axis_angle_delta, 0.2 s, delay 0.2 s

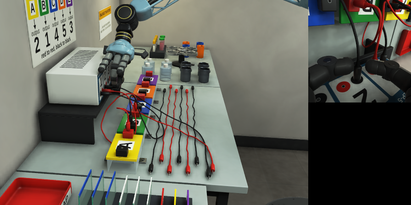R 805 324 149, -17 60 -78, -32 71 62, 16, tips 0 -21 158, 30 125 156, 0 18 160, -30 125 157. Base. Camera 214 1235 550, 39 -83 -39, -90 -44 2

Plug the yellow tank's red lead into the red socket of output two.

position: -2.0 -1.3 3.5; rotation: -0.18 -0.66 0.73 4.6; gripper: 1.5; thumb: 0.0 0.0 -0.1; index: 0.0 0.0 0.0; middle: 0.0 0.0 0.0; ring: 0.0 0.0 0.0
base: 0.0 0.0 0.0
